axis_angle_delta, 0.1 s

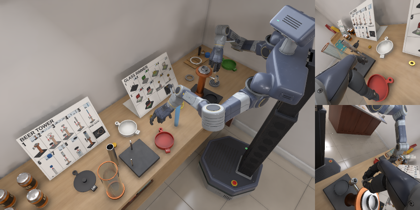R 346 -59 302, 0 0 -100, -25 97 0, 4, tips 14 36 124, 23 53 125, 6 56 126, -10 42 60, -22 40 54. L 500 382 171, 0 0 -100, -64 -76 0, 96, tips 15 13 123, 24 -105 125, 7 -106 125, -10 -41 66, -22 -39 59. Base. Camera 133 1056 1196, 33 -56 -76, -87 -50 0

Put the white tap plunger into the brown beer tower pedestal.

right position: -0.9 -0.2 -0.8; rotation: -0.95 0.32 0.00 0.8; gripper: 0.0; thumb: 0.0 0.6 -0.2; index: 0.0 -0.3 -0.1; middle: 0.0 -0.4 -0.2; ring: 0.0 0.0 0.0; little: 0.1 0.0 0.0
left position: 0.0 0.0 0.0; thumb: 0.0 0.1 0.0; index: 0.0 -0.2 -0.1; ring: 0.0 0.0 0.0; little: 0.0 0.0 0.0
base: 0.0 0.0 0.0
